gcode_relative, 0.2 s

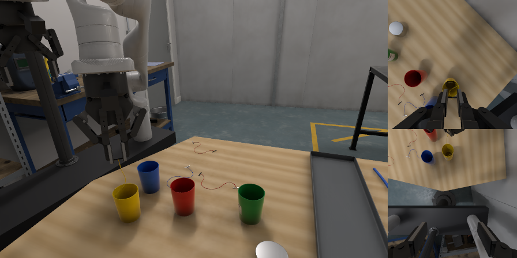R 300 -160 1161, 0 0 -100, 0 -100 0, 85. L 533 -148 1033, 14 -15 -98, -56 -83 5, 17. Camera 887 -383 1241, -53 74 -40, 83 56 -5

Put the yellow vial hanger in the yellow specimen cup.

T2 G91 G1 X-1.0 Y0.2 Z-31.4 A2.1 B1.8 C-0.1 S0.2
